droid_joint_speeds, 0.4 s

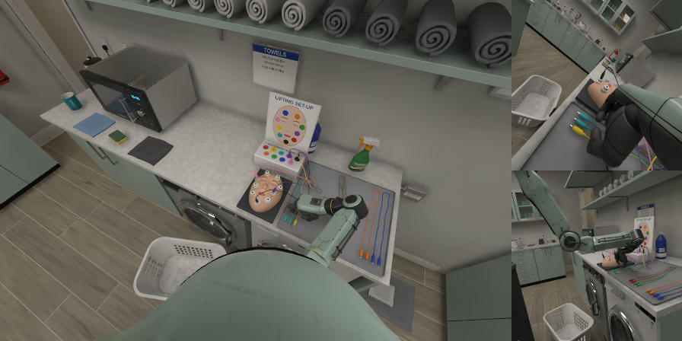R joints 37 17 76 48 -102 -99, 528 -137 55, 10 17 -98, 36 91 20, 4, tips 22 39 129, 24 73 130, 8 52 90, -13 49 79. Torso joints 839. Base. Camera 103 8 911, 60 7 -80, 11 -99 0

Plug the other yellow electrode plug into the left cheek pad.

[0.03, -0.04, -0.14, 0.06, 0.08, -0.14, 0.94, 0.000, -0.005, 0.000, 0.000, 0.006, 0.000, 0.000, 0.000, 0.000, 0.000, 0.000, 0.000, 0.000, 0.000, 0.000, 0.000]
